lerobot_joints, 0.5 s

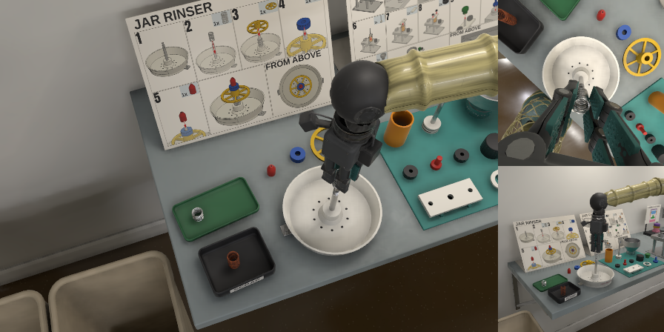R joints 133 23 61 98 -52 -79 45, 699 1 183, 0 0 -100, 26 -97 1, 20. Torso joints 432. Camera 416 369 975, 43 -27 -86, -57 -82 -3
{"j1.pos": 133.5, "j2.pos": 23.2, "j3.pos": 61.4, "j4.pos": 97.6, "j5.pos": -51.6, "j6.pos": -79.1, "j7.pos": 45.5, "grip.pos": 18, "t1.pos": 431.6}

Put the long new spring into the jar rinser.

{"j1.pos": 130.7, "j2.pos": 23.2, "j3.pos": 59.4, "j4.pos": 100.7, "j5.pos": -54.8, "j6.pos": -74.4, "j7.pos": 47.3, "grip.pos": 11, "t1.pos": 431.1}
